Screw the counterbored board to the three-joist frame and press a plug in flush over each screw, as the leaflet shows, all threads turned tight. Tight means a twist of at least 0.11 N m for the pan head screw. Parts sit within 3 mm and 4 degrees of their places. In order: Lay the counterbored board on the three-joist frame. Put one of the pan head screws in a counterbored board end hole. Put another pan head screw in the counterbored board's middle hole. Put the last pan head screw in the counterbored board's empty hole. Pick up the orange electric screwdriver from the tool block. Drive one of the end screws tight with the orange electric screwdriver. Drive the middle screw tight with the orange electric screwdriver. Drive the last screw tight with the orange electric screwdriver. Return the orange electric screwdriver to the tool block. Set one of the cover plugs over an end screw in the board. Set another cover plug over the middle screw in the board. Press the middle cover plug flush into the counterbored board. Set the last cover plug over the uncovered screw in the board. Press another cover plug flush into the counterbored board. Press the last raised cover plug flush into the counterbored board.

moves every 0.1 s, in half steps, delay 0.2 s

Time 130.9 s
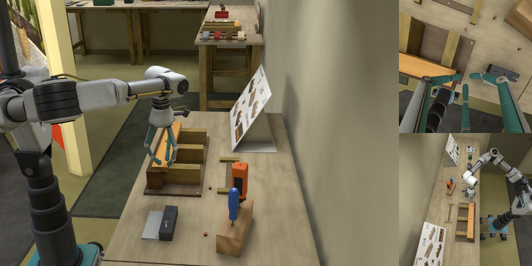C526 R472658529500600501472501404023t500482699i516509699m484509699e419572459

R508526365497506501500
R508534365e441536439
R508542371498504499500e446536447
R509552385498504499500e457536458
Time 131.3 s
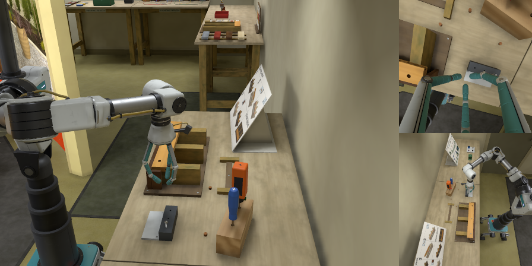C526 R474662506500600500468500405023t500482699i516509699m484509699e408578446

R505558405e466538467
R503562434e482534480
R502562460500502500500e492528488
R501556483
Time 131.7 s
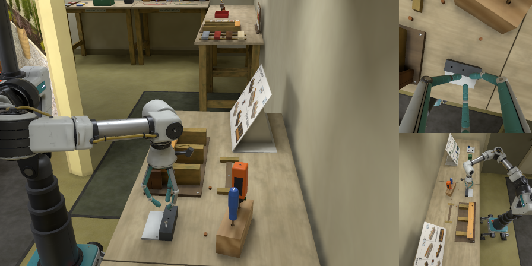C526 R475670486500600500466500406023t500482699i516509699m484509699e401583439

R498548495
R497532501
hold
hold
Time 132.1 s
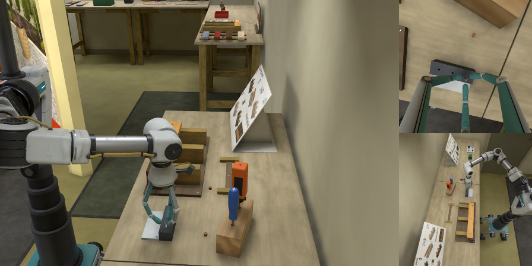C526 R476680481499600501466500406023t500482699i516509699m484509699e400587438

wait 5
R497496501
R498496499t500502500i498499500m502499500
Rt500504500i496498500m504498500
Rt500504500m504498500
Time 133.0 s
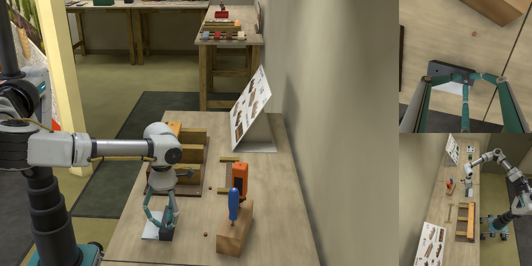C526 R476682481500600500466500406023t500482699i516509699m484509699e400588438

Rt500504500i496498500m504498500
Rt500504500i496498500m504497500
Rt500504500i496498500m503498500
Rt500503499i496498499m505497498
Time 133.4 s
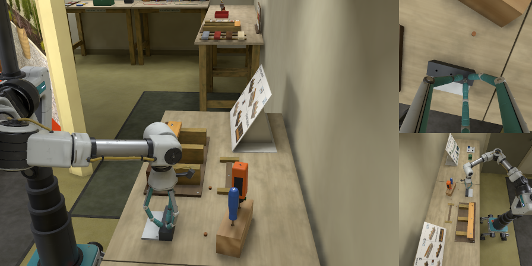C526 R476682480500600500466500406014t500487699i512507699m489507699e400588438

Rt500501500i499500500m501500500
R497494503t500503499i497498499m504498499
R497474503t500506498i493496497m507496497
R498450504t500501500i499499500m501499500
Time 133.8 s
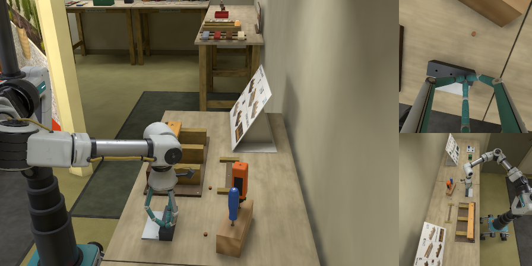C526 R476682480500600500466500406004t500491699i508504699m493504698e400588438

R498432504t500503499i495497498m505497498
R496426509t500505499i494496498m506497498
R494428526t500504499i494497498m505497498
R491434548498498499500t500503499i496498499m503498499
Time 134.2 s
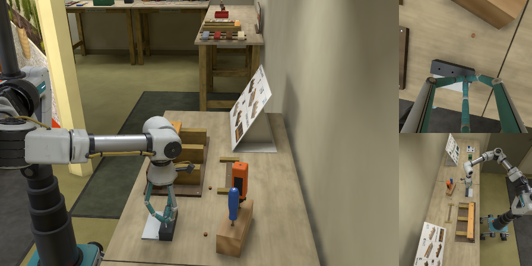C526 R476676480500600500466500406001t500492699i506504698m495503698e399586437

R486436576497496501500t500501499i497498499m502499499e519468521
R482440601499494502500t500501500i499499500m501499500e532462533
R478442621499492502500t500501500m500499500
R477448629500492500500t500501500i499499500
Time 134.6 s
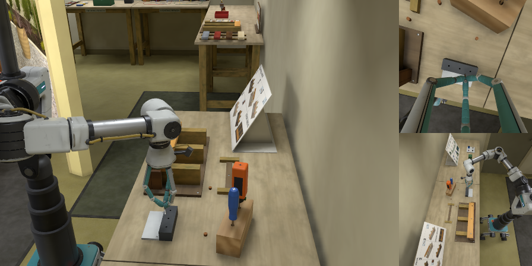C526 R475665486500600500466500406001t500493699i506504699m495503698e400582439

R476456633500492500500t500500499m501500500
R476460633500492500500t500499500i500499500m500501500e547466554
R477464635502492501500e550466562
R476468637502492501500
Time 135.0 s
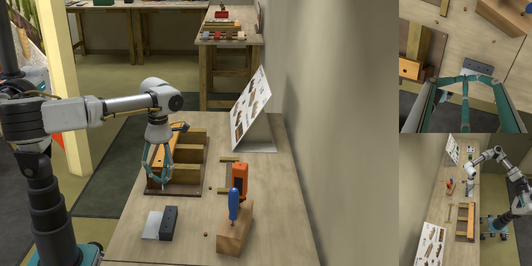C526 R472657506500600499471499404002t500492699i507504699m494503699e407576446

R475474639502492501500t500501500m500499500
R474482636500492500500i499500500
R477492625500494500500e548480574
R478502610500494500500
